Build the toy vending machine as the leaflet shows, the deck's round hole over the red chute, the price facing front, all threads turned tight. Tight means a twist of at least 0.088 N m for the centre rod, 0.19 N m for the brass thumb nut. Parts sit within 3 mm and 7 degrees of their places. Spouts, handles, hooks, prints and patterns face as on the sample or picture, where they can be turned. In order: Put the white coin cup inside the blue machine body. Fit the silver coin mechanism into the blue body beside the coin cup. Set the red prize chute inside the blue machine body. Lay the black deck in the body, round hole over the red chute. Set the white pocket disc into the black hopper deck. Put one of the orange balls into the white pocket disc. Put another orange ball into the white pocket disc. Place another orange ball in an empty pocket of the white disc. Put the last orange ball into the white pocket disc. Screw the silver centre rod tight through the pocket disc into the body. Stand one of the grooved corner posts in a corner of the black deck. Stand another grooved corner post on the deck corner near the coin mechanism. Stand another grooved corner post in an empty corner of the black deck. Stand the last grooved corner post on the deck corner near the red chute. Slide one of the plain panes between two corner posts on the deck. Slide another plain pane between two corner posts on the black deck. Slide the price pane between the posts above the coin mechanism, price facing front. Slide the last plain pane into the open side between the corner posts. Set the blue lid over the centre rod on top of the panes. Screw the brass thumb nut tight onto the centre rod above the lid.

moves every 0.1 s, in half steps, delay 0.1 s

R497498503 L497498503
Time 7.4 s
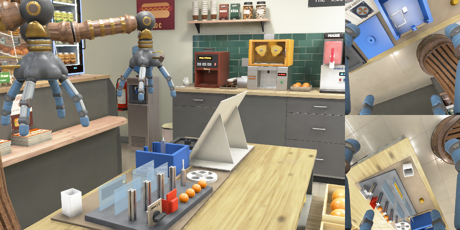C511 R416551492500600500512500599195t500390679i609500679m500609679r391500679e313497489 L475550629500600500488500401196t500610679i610500679m500390679r390500679e372488611

B503502499
B511506498
B522511497
B531516495
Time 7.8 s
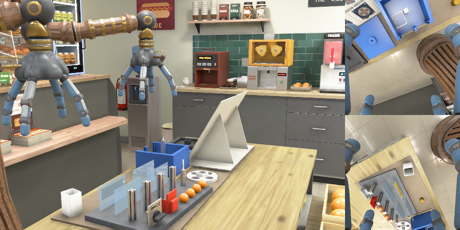C511 R419551493500600500512500599195t500390679i609500679m500609679r391500679e318497491 L478549629500600500488500401196t500610679i610500679m500390679r390500679e377488612

B537520494
B539521494
B537519494
B530515495
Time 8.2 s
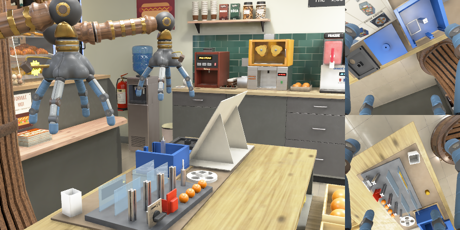C511 R437551499499600500514500599195t500390679i609500679m500609679r391500679e333497497 L499551634499600500486500401196t500610679i610500679m500390679r390500679e395488618

L486492497 B521511496
B511505498
hold
hold
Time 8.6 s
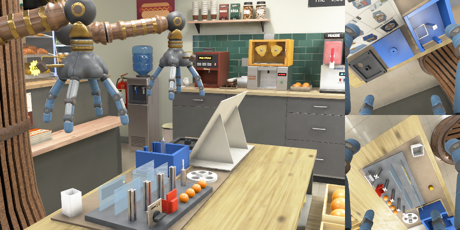C511 R441551499500600500515500599195t500390679i609500679m500609679r391500679e336497500 L503550634500600500485500401196t500610679i610500679m500390679r390500679e399489619

hold
hold
hold
hold
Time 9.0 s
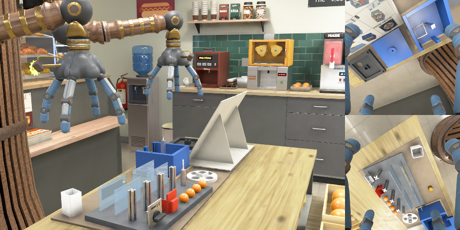C511 R440551499500600500515500599195t500390679i609500679m500609679r391500679e338497499 L503550634500600500485500401196t500610679i610500679m500390679r390500679e400488619

hold
hold
hold
hold
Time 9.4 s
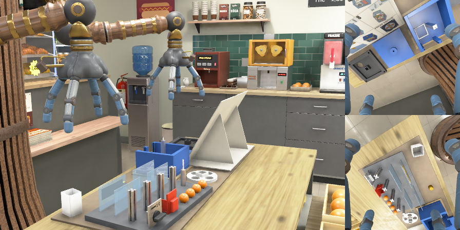C511 R441551499500600500515500599195t500390679i609500679m500609679r391500679e337497500 L503550634500600500485500401196t500610679i610500679m500390679r390500679e400488619

L499498504
R501498504
Re507504496 Le506502497
Re507510493 Le506508497
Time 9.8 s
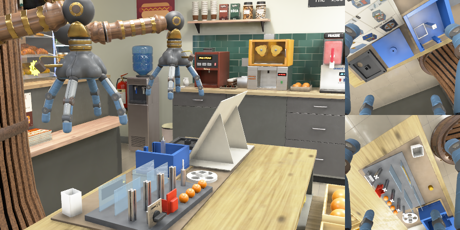C511 R441551499500600500515500599195t500390679i609500679m500609679r391500679e338497499 L504550634500600500485500401196t500610679i610500679m500390679r390500679e401489619

R497496503e507512493 Le506510494
Re507512493 Le506510494
Re509514492 Le509512494
Re510518490 L497496503e509514494
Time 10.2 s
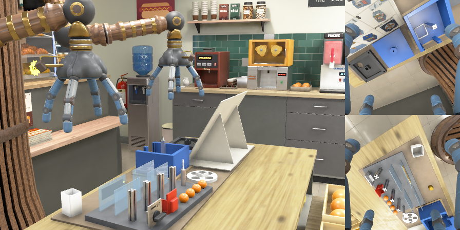C511 R441551499500600500515500599195t500390679i609500679m500609679r391500679e338500498 L503550634500600500485500401196t500610679i610500679m500390679r390500679e401492618

Re511520489 Le510516493
Re511522489 Le510518493
Re511524489 Le510520493
R497496503e513524487 Le511520492
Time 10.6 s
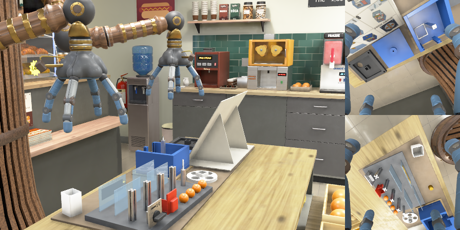C511 R441551499500600500515500599195t500390679i609500679m500609679r391500679e340506496 L504550634500600500485500401196t500610679i610500679m500390679r390500679e402496616

Re513524485 Le511522492
Re514526486 Le511522492
Re514526486 Le511522492
Re514524486 Le513522493
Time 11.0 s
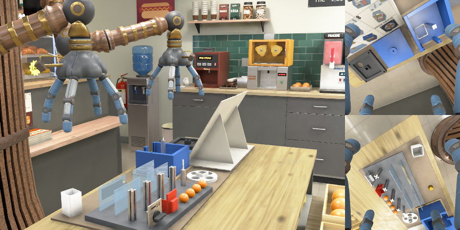C511 R441551499500600500515500599195t500390679i609500679m500609679r391500679e341512493 L503550634500600500485500401196t500610679i610500679m500390679r390500679e403502614

Re514524486 Le513522493
Re514524486 Le513520493
Re514520483 Le513520493
Re513514479 Le513520493
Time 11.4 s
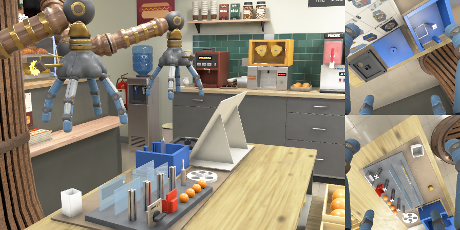C511 R441551499500600500515500599195t500390679i609500679m500609679r391500679e344517490 L504550634500600500485500401196t500610679i610500679m500390679r390500679e405507613

Re512508475 Le513520493
Re510504473 Le513520493
Re510502473 Le513520493
Re509504475 Le513520493
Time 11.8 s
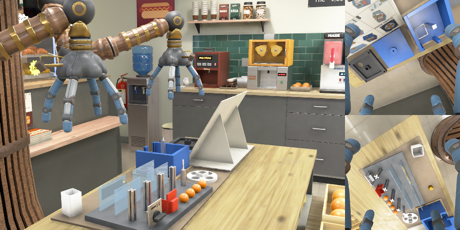C511 R441551499500600500515500599195t500390679i609500679m500609679r391500679e345518485 L503550634500600500485500401196t500610679i610500679m500390679r390500679e407512611

Re510504476 Le514520495
Re510506479 Le514520495
Re510508482 Le513518493
Re510508482 L499500501e513518493
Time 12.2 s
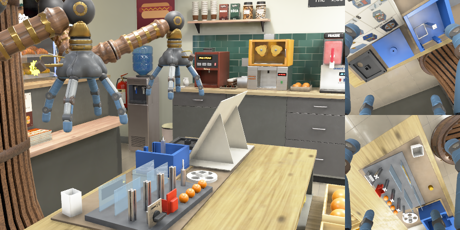C511 R441551499500600500515500599195t500390679i609500679m500609679r391500679e347520480 L504550634500600500485500401196t500610679i610500679m500390679r390500679e409517610

R499500501e510506485 Le510512493
Re507504487 Le509506492
Re507502490 Le507500493
Re506502492 Le506500494
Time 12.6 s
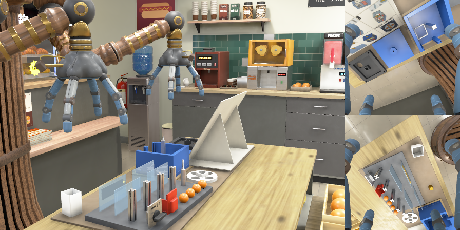C511 R441551499500600500515500599195t500390679i609500679m500609679r391500679e348521477 L504550634500600500485500401196t500610679i610500679m500390679r390500679e411520608

hold
Re504502496 L497500503e503500497
R497500503
hold
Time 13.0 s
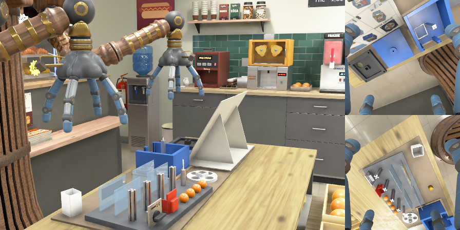C511 R441551499500600500515500599195t500390679i609500679m500609679r391500679e348521476 L503550634500600500485500401196t500610679i610500679m500390679r390500679e411520607

hold
hold
L510496499497500494500e500480489
L526492492495500489500e495460477
L541486482492500480500e493442470
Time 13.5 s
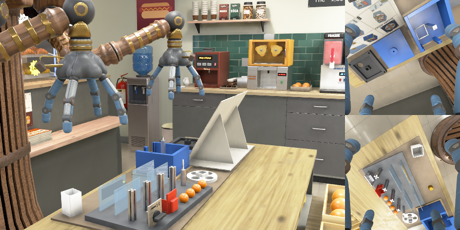C511 R441551499500600500515500599195t500390679i609500679m500609679r391500679e348521476 L506550633503600499485499401196t500610679i610500679m500390679r390500679e411515605

L557482475488500473500e489436469
L570478469485500464500e490446476
L578474466485500462500e493474487
R499498504 L574476470485500464500e497498497
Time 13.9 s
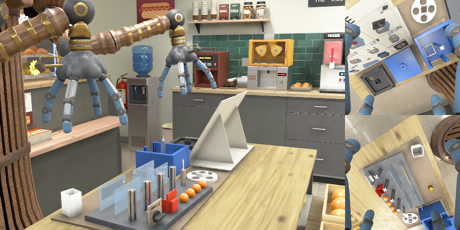C511 R441551499500600500515500599195t500390679i609500679m500609679r391500679e348522476 L520546626524597489484493401196t500610679i610500679m500390679r390500679e409504599

L563482475486500469500
L546486484490500476500
L527490491493500484500e500524508
L510494496496500490500
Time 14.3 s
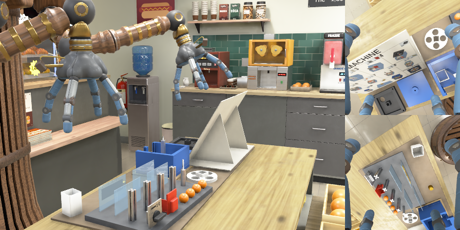C511 R441551499500600500515500599195t500390679i609500679m500609679r391500679e348522476 L534542621541589482483488402196t500610679i610500679m500390679r390500679e410507600

hold
hold
hold
hold
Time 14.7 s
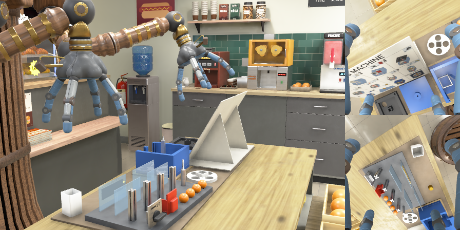C511 R441551499500600500515500599195t500390679i609500679m500609679r391500679e348522476 L534542620544588481482487402196t500610679i610500679m500390679r390500679e409508600

hold
L497498506
L497498508
hold
hold
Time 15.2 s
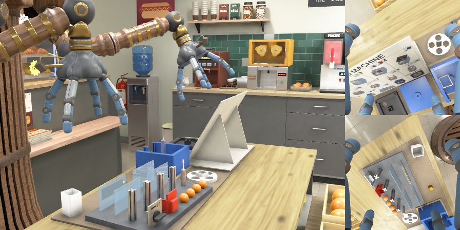C511 R441551499500600500515500599195t500390679i609500679m500609679r391500679e348522476 L534542621544588481482487402196t500610679i610500679m500390679r390500679e409508601

hold
Le506510506
Le510536519
Le514558531
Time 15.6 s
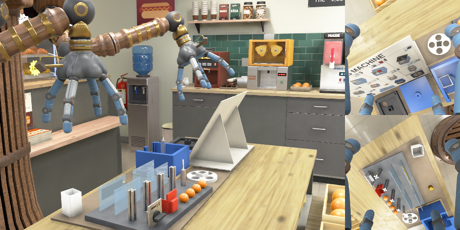C511 R441551499500600500515500599195t500390679i609500679m500609679r391500679e348522476 L534541621544588481482487402196t500610679i610500679m500390679r390500679e410512602

L500498503e518564538
Le519562543
Le519556543
Le519554546
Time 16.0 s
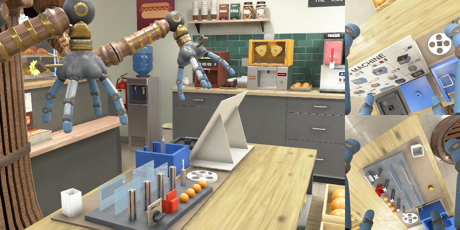C511 R441551499500600500515500599195t500390679i609500679m500609679r391500679e348521476 L535541621544588481483488402196t500610679i610500679m500390679r390500679e413525611

Le521550547
Le521546547
Le523542547
Le523538547
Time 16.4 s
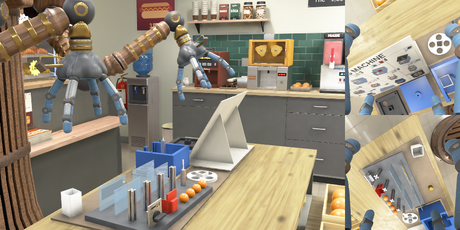C511 R441551499500600500515500599195t500390679i609500679m500609679r391500679e348522476 L535541621544588481483488402196t500610679i610500679m500390679r390500679e417536621

Le522534548
Le522532548
Le522528548
Le522524548
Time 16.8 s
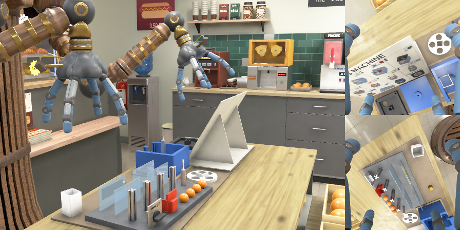C511 R441551499500600500515500599195t500390679i609500679m500609679r391500679e348522476 L535542621544588481483488402196t500610679i610500679m500390679r390500679e421544632

Le522522548
Le523520547
Le523518547
Le523514547
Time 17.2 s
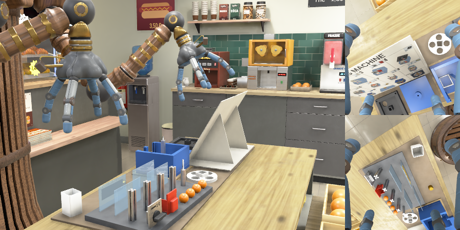C511 R441551499500600500515500599195t500390679i609500679m500609679r391500679e348522476 L535542621544588481483488402196t500610679i610500679m500390679r390500679e426549643

Le522512546
Le522508546
Le522508546
Le522506546
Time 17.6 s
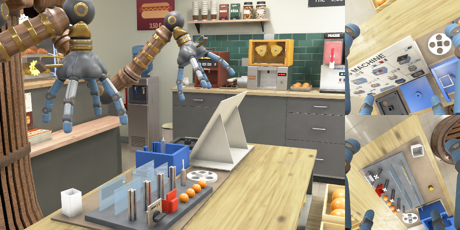C511 R441551499500600500515500599195t500390679i609500679m500609679r391500679e348522476 L535541621544588481483488402196t500610679i610500679m500390679r390500679e430552653

Le516502534
hold
hold
hold
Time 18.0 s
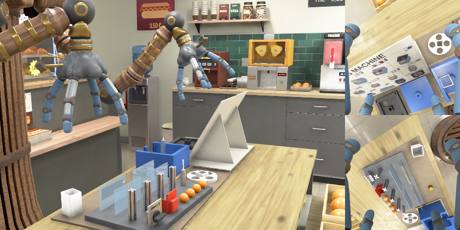C511 R441551499500600500515500599195t500390679i609500679m500609679r391500679e348522476 L535542621544588481483487402196t500610679i610500679m500390679r390500679e432552658

L497498503
hold
hold
hold
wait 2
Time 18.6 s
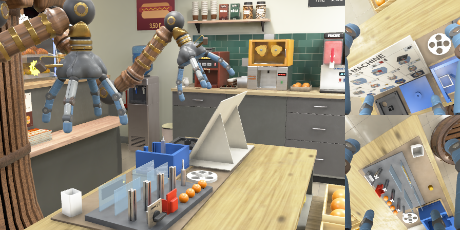C511 R441551499500600500515500599195t500390679i609500679m500609679r391500679e348521476 L535542621544588481482487402196t500610679i610500679m500390679r390500679e432552658

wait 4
L505498523510500496500
L515496544521502490500
L523492558527502488500
L527486565531500486500
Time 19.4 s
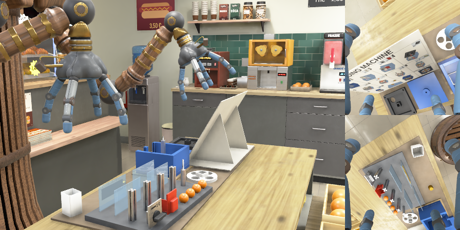C511 R441551499500600500515500599195t500390679i609500679m500609679r391500679e348521476 L538541629549587492481502402196t500610679i610500679m500390679r390500679e434553661

L523486558530500488500
L514488543521500490500
L505492523511500495500
hold
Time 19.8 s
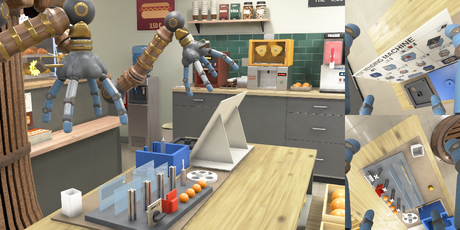C511 R441551499500600500515500599195t500390679i609500679m500609679r391500679e348522476 L542538639555583506481519404196t500610679i610500679m500390679r390500679e435553664

hold
L497498503
hold
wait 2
Le492498474
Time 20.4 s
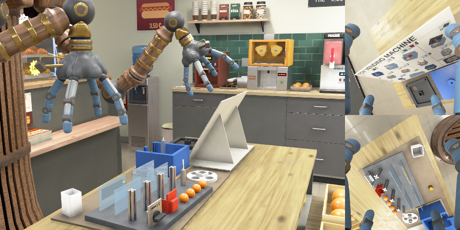C511 R441551499500600500515500599195t500390679i609500679m500609679r391500679e348522476 L542538639555583506482519404196t500610679i610500679m500390679r390500679e435553664

L499498501e484496454
Le482494450
Le482492453
Le481490454
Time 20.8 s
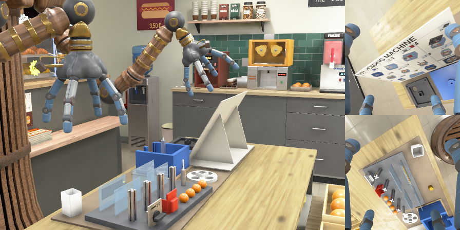C511 R441551499500600500515500599195t500390679i609500679m500609679r391500679e348522476 L542538638555583506481519404196t500610679i610500679m500390679r390500679e431552654

Le482488453
Le482486453
Le481484452
Le481482452
